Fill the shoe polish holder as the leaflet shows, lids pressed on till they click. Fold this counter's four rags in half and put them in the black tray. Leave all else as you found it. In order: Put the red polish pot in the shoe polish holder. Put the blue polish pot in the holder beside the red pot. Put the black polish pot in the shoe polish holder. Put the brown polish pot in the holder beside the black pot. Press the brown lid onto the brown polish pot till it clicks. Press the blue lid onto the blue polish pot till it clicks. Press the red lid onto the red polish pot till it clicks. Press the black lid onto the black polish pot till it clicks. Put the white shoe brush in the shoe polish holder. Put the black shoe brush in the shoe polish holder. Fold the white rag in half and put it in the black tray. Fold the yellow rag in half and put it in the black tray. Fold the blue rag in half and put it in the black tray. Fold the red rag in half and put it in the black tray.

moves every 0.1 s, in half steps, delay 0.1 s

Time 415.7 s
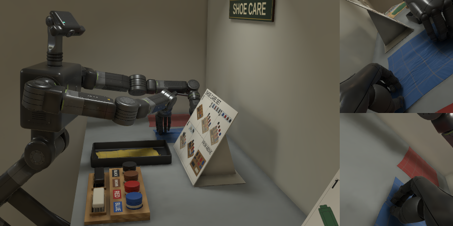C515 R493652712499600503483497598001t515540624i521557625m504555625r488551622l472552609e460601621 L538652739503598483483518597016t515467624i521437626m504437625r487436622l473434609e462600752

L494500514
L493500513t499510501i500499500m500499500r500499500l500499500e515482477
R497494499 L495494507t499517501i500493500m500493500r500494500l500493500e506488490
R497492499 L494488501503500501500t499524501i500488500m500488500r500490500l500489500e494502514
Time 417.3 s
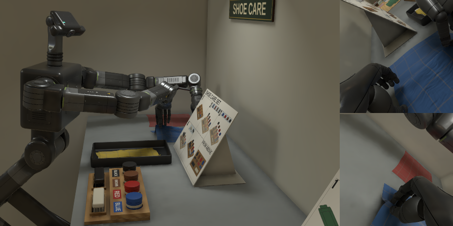C515 R493642712499600503483497598001t515540625i521556625m504555625r488550622l472552609e462594620 L538644726501600497481503598050t515486624i521422625m504421625r487420622l472419610e461599755

R497492499 L498496488503500501500
hold
hold
hold
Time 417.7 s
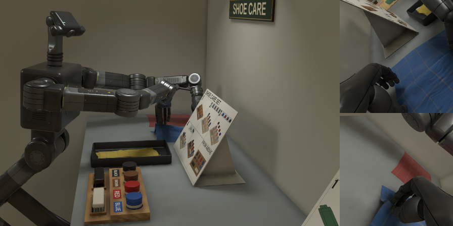C515 R493641712499600503483497598001t515540625i521556625m504555625r488550622l472552609e462593620 L539643723500600499481501598050t515486624i521422625m504421625r487420622l472419610e461599754

L496500497t500496500i500504500m500504500r500505500l500503500
L496504497500498500500l500504500
L495510498500496500500t500500501i500501500m500501500
L494514501500494500500t500492499i500504499m500502499
L494516501500492500500t500499500i500501500m500501500
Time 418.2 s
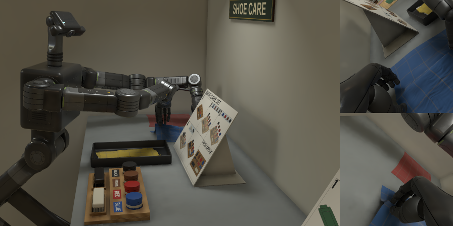C515 R493641712499600503483497598001t515540625i521556625m504555625r488550622l472552609e462593620 L539645723500600499480501598044t515483624i521425625m504424625r487425622l472423609e461600755

L494518501500492500500t500494499i500504500m500502500e490506512
L495518498500494500500t500502500i500499500
L495516498499496498500i500499500
L496514497
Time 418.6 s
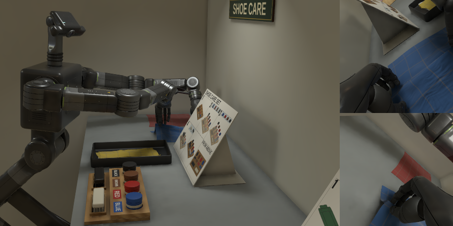C515 R492641712499600503483497598001t515540625i521556625m504555625r488550622l472552609e462593620 L538649724500600499475501597037t515479624i521428625m504426625r487425622l472423609e459602757

L497510499
L497508499
L496504497
L496504497
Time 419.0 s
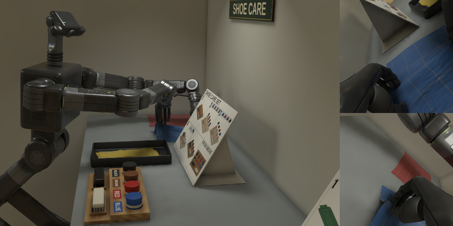C515 R492641712499600503483497598001t515540625i521556625m504555625r488550622l472552609e462593620 L538651724501600498474502597040t515481624i521426625m504426625r487425622l472423609e458603758

Lt500498500i500502500m500501500r500502500l500502500
L498500496t500493500i500503500r500506500l500506500
Lt501484497i500508498m500504499
L499500494t502472493i500513497m500507499r500504500l500504500
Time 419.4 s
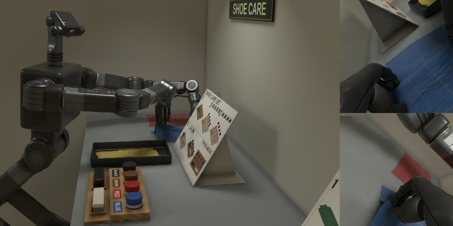C515 R492640712499600503483497598001t515540625i521556625m504555625r488550622l472552609e462593620 L538652724501600498474502597038t515480624i521428625m504427625r487428622l472425610e458603757

L500500491t503468489i499516496m500509498r500503500l500503500
Lt502480492m500508498r500504500l500504500
L499496494t498518506i500493503m500499502r500501500l500501500
Lt499516506i501494502m500496502r500504500l500504500
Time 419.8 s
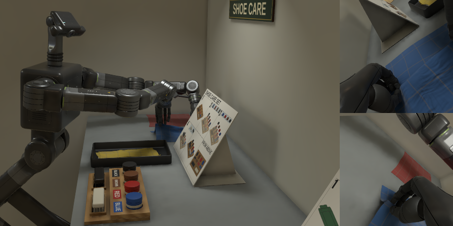C515 R493641712499600503483497598001t515540625i521556625m504555625r488550622l472552609e462593620 L538653723501600498474502597000t517453617i520439623m504436623r487434622l472432610e459604757

L499496494t499509504i501498501m500498501r500504500l500504500
L498496492t500498500i500502500l500505500
L498498492t500494499i500504500m500502500r500502500
L499498494t501489497i500506499m500503500
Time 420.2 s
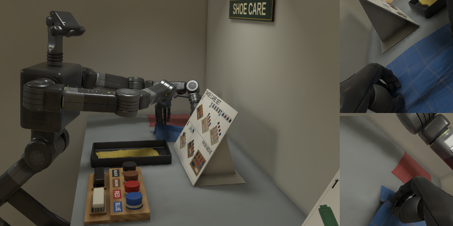C515 R492641712499600503483497598001t515540625i521556625m504555625r488550622l472552609e462593620 L538652722501600498474502597015t516465622i521437624m504434624r487437622l472435610e459604756

L499498494t501488496i500506498m500504499r500501500
Lt501493498r500502500l500501500
Lt500501501i500501500m500501500r500502500l500502500
Lt499504502i500499501m500499501
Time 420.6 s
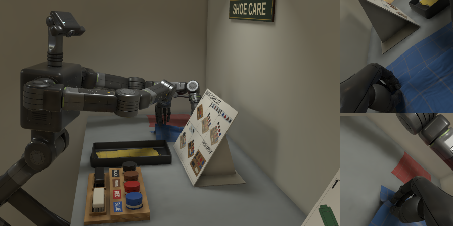C515 R493641712499600503483497598001t515540625i521556625m504555625r488550622l472552609e462593620 L538652721501600498474502597002t516456620i521441623m504438624r487439622l472437610e459604756

Lt499506502i500498501r500501500
Lt499505502r500502500l501501500
Lt500504502
Lt500502501
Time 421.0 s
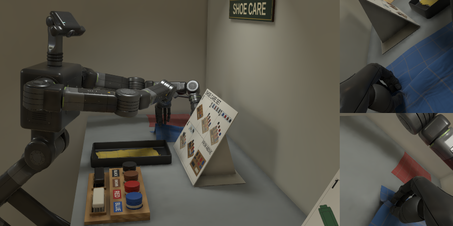C515 R492641712499600503483497598001t515540625i521556625m504555625r488550622l472552609e462593620 L538652721501600498474502597008t515461623i521440624m504437624r487441622l472439610e459604756

hold
L496496497t500499500i500501500m500501500l500501500
L498496496t501494498i500504499m500502500
L498496496t502486495i499508498m500504499
L497496495t503476488i499513495m500507497r500501500
L497494495t503476488i499514495m500508497l500501500
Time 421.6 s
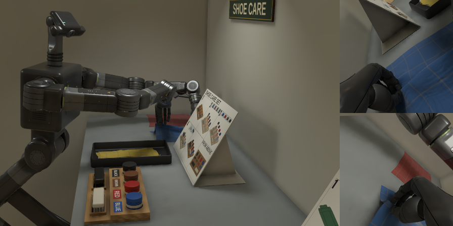C515 R493641712499600503483497598001t515540625i521556625m504555625r488550622l472552609e462593620 L539652721501600498474502597001t516457622i521443624m504439624r487442622l473440610e459604756

Lt503475486i499515494r500502500
L498496496m500506498l500501500
Lt504474486i500517493m500506498r500502500l500502500
L498496496t504476487i501516494
L498494496t503477488
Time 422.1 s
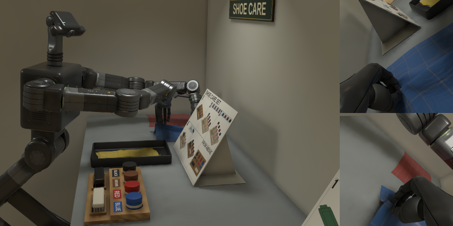C515 R492641712499600503483497598001t515540625i521556625m504555625r488550622l472552609e462593620 L539652720501600498474502597000t516456622i520442624m504443623r487444622l473442610e459604756

L498490496t502478489i499515494m500505498r500501500l500501500
L496482497t502480490i498514495
L496474497t501482492i498513496m500504499
L497470499t501483492i498512496r500501500l500501500
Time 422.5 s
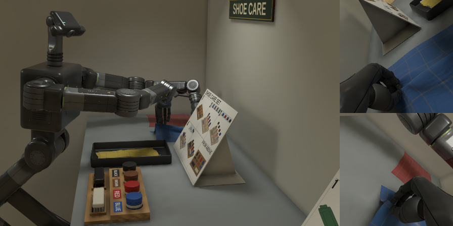C515 R493641712499600503483497598001t515540625i521556625m504555625r488550622l472552609e462593620 L539650720501600498474502597000t517455622i522442625m504443624r487445622l472443610e459603756

L496470497500502500500t501484493
L496470497500504500500t501486494i499511496r500501500l500501500
L498470496500506500500t501488495i499509497m501503499
L498470496501506502500t501489496m501502499
